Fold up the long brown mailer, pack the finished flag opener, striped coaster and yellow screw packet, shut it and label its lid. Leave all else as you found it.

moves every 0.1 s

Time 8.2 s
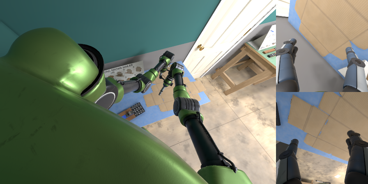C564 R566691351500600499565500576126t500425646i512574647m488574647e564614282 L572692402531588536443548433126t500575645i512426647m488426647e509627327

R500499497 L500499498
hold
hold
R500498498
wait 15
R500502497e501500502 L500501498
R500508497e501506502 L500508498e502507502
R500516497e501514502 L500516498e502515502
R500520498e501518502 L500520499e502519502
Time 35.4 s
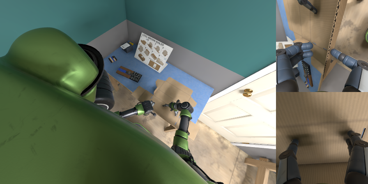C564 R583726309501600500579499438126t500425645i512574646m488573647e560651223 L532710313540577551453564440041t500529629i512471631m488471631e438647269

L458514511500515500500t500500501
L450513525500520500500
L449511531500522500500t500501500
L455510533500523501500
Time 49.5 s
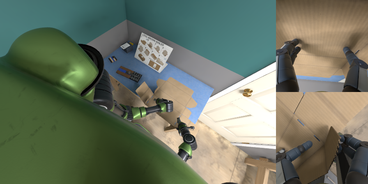C564 R595717272519596522520518404047t500468630i512534632m488531631e527645184 L560725325520596520424503565117t500568645i512433646m488434647e481651283

R488492533492460491500t500509497i500490498m500494499
R479494531492460491500t500511496i500489497m500492498 Li500503501
R471497526493463493500t500498500i500498499m500499499
R464499522494468494500
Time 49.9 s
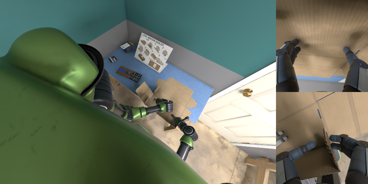C564 R588715281519596522559506420036t500474628i512526630m488529631e536648187 L560725325520596520424503565118t500568645i512433646m488434647e481651283

R461503515495474495500 Lt500495501
R460508508496481496500 Li500503502
R464510503498487498500
R471511499m500498499
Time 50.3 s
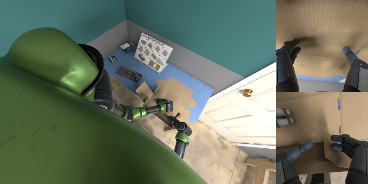C564 R576717284519596522575500434042t500470629i512528630m488530631e541649185 L560725325520596520424503565117t500568645i512433646m488434647e481651283

R480509497m500498499
R487507497m500498499 Li500504502
R497502499m500498500
R508496500m500498500
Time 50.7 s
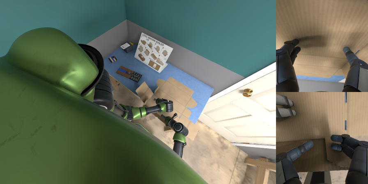C564 R572719284519596522576500435041t500470629i512529630m488529630e542648183 L560725325520596519424503565117t500568645i512433646m488434647e481651283

R523490501500501501500
R538486500499502502500 Li500505503
R548491504497502505500 Lt500495502
R551501514494501509500
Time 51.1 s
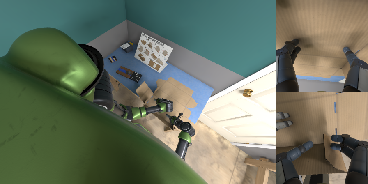C564 R584716284516597521575502434041t500470629i512529630m488528630e540649188 L560725325520596519424503565117t500568645i512433647m488434647e481651283

R552511523492499512500m500501500 Li500505502
R552516530491497514500
R553514529492497515500
R555509525495497515500
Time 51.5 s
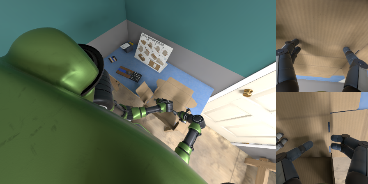C564 R599720292500599512576508435041t500470629i512529630m488528630e553652208 L560725325520596519424503565117t500568646i512433647m488434647e481651283

R558504520499498514500
R560501516502499513500 Li500506501
R560501513504500512500
R558503509505500512500
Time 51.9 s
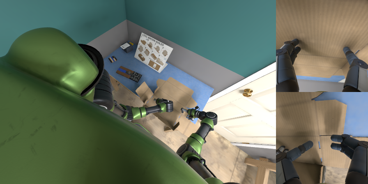C564 R618721297485598514575520437041t500470629i512529630m488528630e572649224 L560725325520596520424503565118t500568645i512433646m488434647e481651283

R551504505506500510500
R541504502505500508500
R528503500504500505500 Lt500494502i500506503
hold
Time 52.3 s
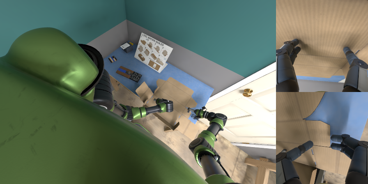C564 R630722298477595520572531438041t500470629i512529630m488528630e588642232 L560725325520596519424503565118t500568645i512433646m488434647e480651283

hold
hold
Lt500493501
hold
hold
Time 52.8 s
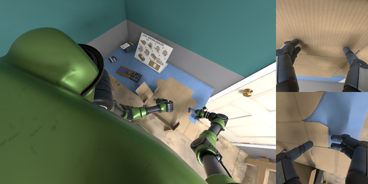C564 R631722298476595520572531438041t500470629i512529630m488528630e591641233 L560725325520596519424503565117t500568645i512433646m488434647e481651283

hold
Li500507503
R500501499
hold
Lt500493502
R500500500
hold
Li500508503
R500501500
R498508500 Lt500494503
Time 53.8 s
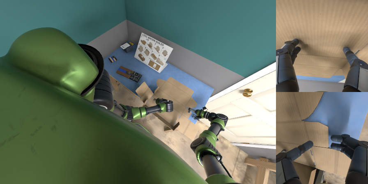C564 R631723298476595520572531438041t500470629i512529630m488528630e590641233 L560725325520596519424503565117t500567645i512433647m488434647e480651283

R497514501 Li500508502
R497517501
R497515501 Lt500493502
R497510502 Lt500496501i500504501m500502500
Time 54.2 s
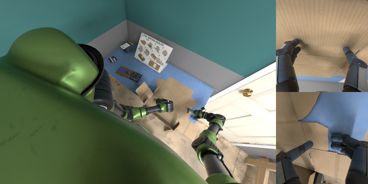C564 R630727298476595520572531438041t500470629i512529630m488528630e592640234 L560725325520596519424503565117t500568646i512434646m488434647e481651283

R496505503 Lt500494501m500505501
R494502505m500501501
R491502506i500501501 Lt500495501m500502501
R492500506 Lt500496501i500503502
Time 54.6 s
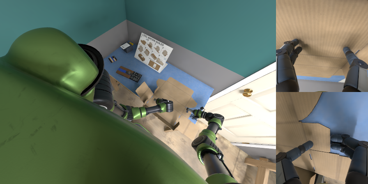C564 R629728300477595520573531438041t500470629i512528630m488528630e592640235 L560725325520596520424502565115t500568645i512433646m488438648e481651283

R495497504i500501502m500501502 Lt500497501m500498500
R496494502 Li500502501m500498499
R497492501 Lt500498500
R497489501i500497500m500497500 Li500501501
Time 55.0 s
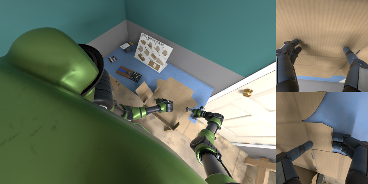C564 R628726300477595520572530438045t500470629i512532632m488532632e590641234 L560725325520596519424502565116t500568645i512434646m488436647e480651283

R497487502 Lm500499500
R496485503i500496499m500496499 Lt500498501
R494483504i500495498m500495498 Lm500499500
R493482505i500494498m500494498
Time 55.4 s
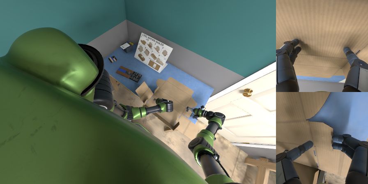C564 R627722301477595520572531438044t500470629i512532632m488532632e587642233 L560725325520596519424503565117t500568645i512434646m488435647e480651283

R491482507
R489483508i500494498m500494498
R487484510
R484485512
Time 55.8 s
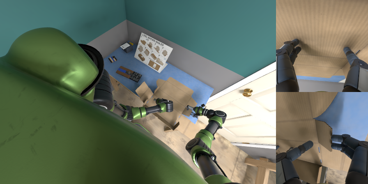C564 R625716303477595520572530438042t500470629i512529630m488529630e584644232 L560725325520596519424503565117t500569645i512434646m488435647e480651283

R481486515i500496500m500495500
R479488517
R477492518m500498501
R476500519499500499500
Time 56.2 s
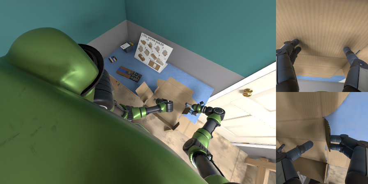C564 R620711307477595520573530438037t500470629i512525629m488525629e581645232 L560725325520596520424503565117t500568645i512434646m488435647e481651283

R475508520498500498500i500501502m500501502
R472517522496500496500i500503503m500503503
R470524524495500495500i500506504m500506504
R471530523495500494500i500509506m500509506
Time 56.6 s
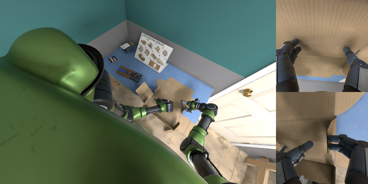C564 R612714314481597516574525437038t500470629i512525630m488525630e577646234 L560725325520596520424502565117t500568645i512433646m488435647e481651283

R474527522495500493500i500506502m500506502
R479526517495500494500i500504501m500504501
R483525513496500494500
R489520509
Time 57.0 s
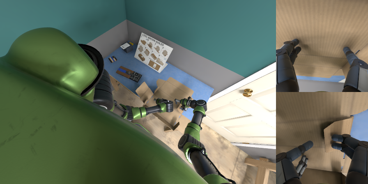C564 R605723320488599510575516436044t500470629i512531632m488531632e575645238 L560725325520596520424502565117t500568645i512433646m488435647e481651283

R495513505m500499499
R502498498i500499499m500498498
R509485492m500498499
R517477485499500499500i500498499
